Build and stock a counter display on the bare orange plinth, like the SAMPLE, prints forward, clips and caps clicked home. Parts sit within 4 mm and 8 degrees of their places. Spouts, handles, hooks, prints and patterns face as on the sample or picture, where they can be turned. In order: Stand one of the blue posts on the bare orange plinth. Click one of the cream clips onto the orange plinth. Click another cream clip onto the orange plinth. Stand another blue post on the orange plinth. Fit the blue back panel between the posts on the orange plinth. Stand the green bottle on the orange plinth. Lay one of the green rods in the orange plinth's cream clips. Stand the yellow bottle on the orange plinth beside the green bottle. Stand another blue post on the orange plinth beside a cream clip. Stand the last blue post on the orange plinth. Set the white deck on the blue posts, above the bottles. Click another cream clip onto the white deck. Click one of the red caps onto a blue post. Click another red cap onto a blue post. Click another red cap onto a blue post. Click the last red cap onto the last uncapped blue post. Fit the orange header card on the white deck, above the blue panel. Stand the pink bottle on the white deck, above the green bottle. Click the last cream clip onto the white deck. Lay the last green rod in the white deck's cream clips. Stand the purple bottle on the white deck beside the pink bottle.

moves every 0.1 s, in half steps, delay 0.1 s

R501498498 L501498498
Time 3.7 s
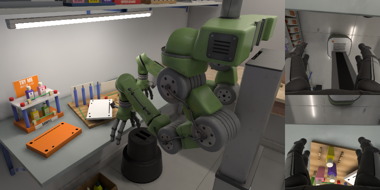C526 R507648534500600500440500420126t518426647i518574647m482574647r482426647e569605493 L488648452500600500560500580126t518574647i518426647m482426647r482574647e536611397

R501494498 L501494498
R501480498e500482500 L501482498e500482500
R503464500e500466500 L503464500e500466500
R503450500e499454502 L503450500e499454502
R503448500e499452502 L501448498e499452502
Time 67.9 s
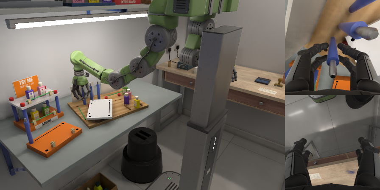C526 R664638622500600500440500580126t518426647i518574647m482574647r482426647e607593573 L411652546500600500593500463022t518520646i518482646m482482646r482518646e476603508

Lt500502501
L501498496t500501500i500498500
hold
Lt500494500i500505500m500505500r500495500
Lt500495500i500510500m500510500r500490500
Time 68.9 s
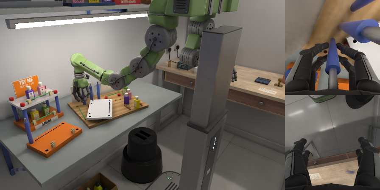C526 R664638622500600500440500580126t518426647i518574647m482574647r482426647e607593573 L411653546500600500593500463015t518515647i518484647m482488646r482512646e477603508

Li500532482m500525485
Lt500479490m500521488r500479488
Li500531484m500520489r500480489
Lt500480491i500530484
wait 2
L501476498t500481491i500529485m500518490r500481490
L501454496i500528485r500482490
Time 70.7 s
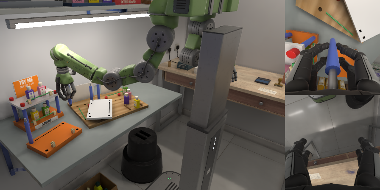C526 R664638621500600500440500580126t518426647i518574647m482574647r482426647e607593573 L399633503500600500590500456012t519514646i518486646m482495643r482505643e471597490

L477536405t500483492i500526487m500516491r500484491
L483540427499504502500
L490540457
L499534482
L501518496
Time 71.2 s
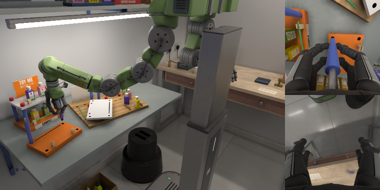C526 R664638621500600500440500580126t518426647i518574647m482574647r482426647e607593573 L395644486500600500588500453012t519514646i518486646m482495643r482505643e470601482

hold
hold
hold
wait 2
L503500500
hold
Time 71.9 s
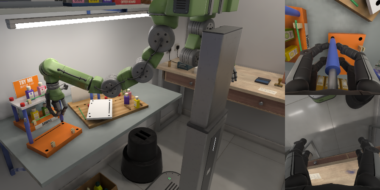C526 R664638621500600500440500580126t518426647i518574647m482574647r482426647e607593573 L395645486500600500588500453012t519514646i518486646m482495643r482505643e470601482

hold
hold
L502502501
L502508504
L502510501499500502500
L503510500
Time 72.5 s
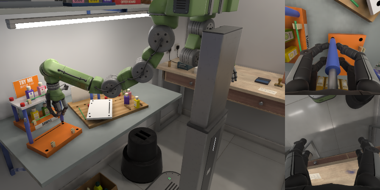C526 R664638621500600500440500580126t518426647i518574647m482574647r482426647e607593573 L395646487500600500588500453012t519514646i518486646m482495643r482505643e470602483

L503510500
L501510498
L502510497501500498500
L504510498500500497500
L506510499
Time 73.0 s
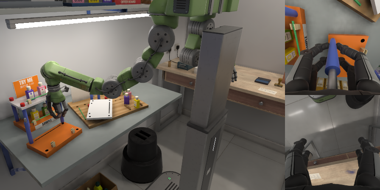C526 R664638621500600500440500580126t518426647i518574647m482574647r482426647e607593573 L395648487500600500588500453012t519514646i518486646m482495643r482505643e470602483

Li500527486m500517491r500483491
hold
hold
L508514496500500497500t500491497i500515495m500509496r500491496
L509522494501500496500t500499500i500500501m500501500r500499500
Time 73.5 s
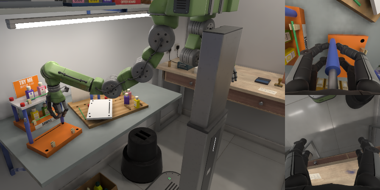C526 R664638621500600500440500580126t518426647i518574647m482574647r482426647e607593573 L396649487500600499588500453012t518514646i518486646m482495643r482505643e470602483

L511530496t500501500i500499500m500499500r500501500
L510536497t500502500i500499500m500499500r500501500
L510540497498500496500t500503500i500499499m500498499r500502499
L510546497t500503500i500499499m500498500r500502500
L510546497498500493500t500506500i500495499m500490501r500510501
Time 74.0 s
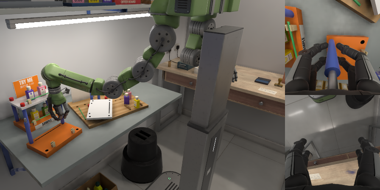C526 R665639621500600500440500580126t518426647i518574647m482574647r482426647e607593573 L397652487501600500588499453020t518517646i518481647m482492643r482508643e471603483

L508542496i500495499m500488502r500512502
Lm500489502r500511502
Li500499500m500493502r500507502
L502530497497500498500m500496501r500504501
L500518497497500500500
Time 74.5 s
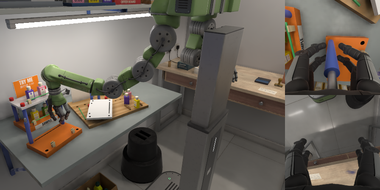C526 R665639621500600500440500580126t518426647i518574647m482574647r482426647e607593573 L397652487502600501588499453029t518522646i518477646m482479646r482521646e470603482

L495508496498500503500
L494502498
L496496499499500502500
L500494500499500502500
L503494500
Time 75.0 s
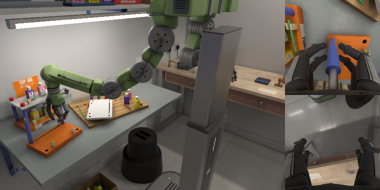C526 R664638621500600500440500580126t518426647i518574647m482574647r482426647e607593573 L395651487500600500588500453029t518522646i518477646m482478646r482522646e471603483

L503496500
hold
hold
L501478498
L501452498
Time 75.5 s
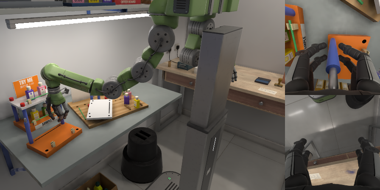C526 R664638621500600500440500580126t518426647i518574647m482574647r482426647e607593573 L395649487500600500588500453029t518522646i518477646m482478646r482522646e471603483

L501422498
L501402498
L501402498
L503416500
L506440505
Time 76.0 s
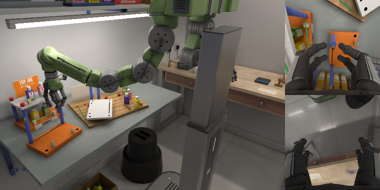C526 R664638621500600500440500580126t518426647i518574647m482574647r482426647e607593573 L395627487499600500588501453029t518522646i518477646m482478646r482522646e467592483

L511464516
L522484534500500500500
L533494553
L541502571500502500500
L541506581
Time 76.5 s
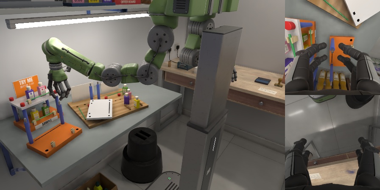C526 R664638621500600500440500580126t518426647i518574647m482574647r482426647e607593573 L401622498499600500588501453029t518522646i518477646m482478646r482522646e473588488

L533510573
L521514551
L509510524501498498500
hold
hold
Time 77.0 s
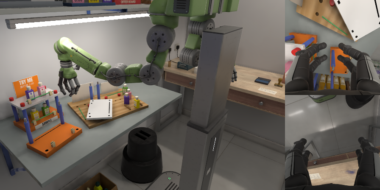C526 R664638622500600500440500580126t518426647i518574647m482574647r482426647e607593573 L406625510499600499588500453029t518522646i518477646m482478646r482522646e476590492

L502500497
Lm500499501r500501501
Lt500508503i500493503m500492503r500508503
Lt500522505i500476505m500476505r500524505
Lt500538503i500463503m500459502r500541502
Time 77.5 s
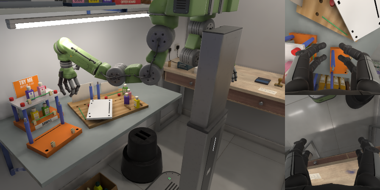C526 R664638621500600500440500580126t518426647i518574647m482574647r482426647e607593573 L406625510499600500589500453044t518530649i518470649m482470649r482530649e476590492

Lt500540499i500459499m500456498r500544498
Lt500530496i500468495r500531495
Lt500517496m500484496r500516496
hold
Li500497499
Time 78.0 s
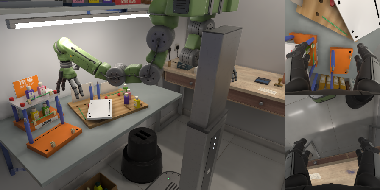C526 R664638621500600500440500580126t518426647i518574647m482574647r482426647e607593573 L406625510499600500589500453126t518573647i518427647m482427647r482573647e476590492

hold
L501500498500504500500t500494500i500503500m500502500r500497500
Re500502500 L506502505500518500500t500487500i500509500m500508500r500491500e509494502
L512504511500534500500i500512500m500511500r500489500
L515506514500542503500t500491500i500511500m500511500r500489500
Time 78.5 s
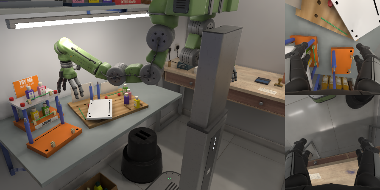C526 R664638621500600500440500580126t518426647i518574647m482574647r482426647e607593573 L407625511499600500582500443113t518563647i518434647m482434647r482566647e477589493

L514510515500542503500t500494500i500511500m500510500r500490500
L509510517500540500500t500495500i500512500m500510500r500490500
L506512515500540500500t500496500i500511500m500510500r500490500
L505512514500538500500t500495500i500511500m500510500r500490500
L505514514500536500500t500494500i500512496m500510500r500489499
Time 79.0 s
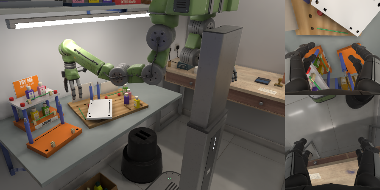C526 R664638622500600500440500580126t518426647i518574647m482574647r482426647e607593573 L409628516498600500555501416088t518555647i518450647m482449647r482551647e480591494

L502514514500534500500t500492500i500512492m500510496r500489495
L500514513500532500500t500492499i500512486m500510491r500489490
L499514514500530500500t500492497i500511487m500512486r500487485
L498514513500530500500t500492494i500510491m500511487r500489488
L499516512500530500500t500492491i500511496m500511491r500490492
